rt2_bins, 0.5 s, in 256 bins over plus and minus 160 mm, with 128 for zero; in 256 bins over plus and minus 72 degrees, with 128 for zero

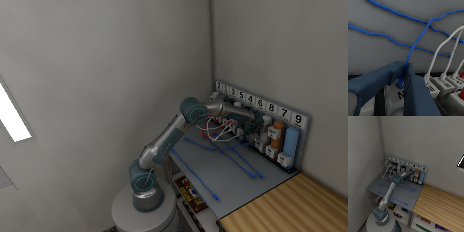R 691 11 62, 7 40 -91, 4 91 41, 7. Base. Camera -56 -765 867, 33 82 -48, 89 -43 -13

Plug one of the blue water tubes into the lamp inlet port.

0 128 128 129 128 128 128 195 128 128 128
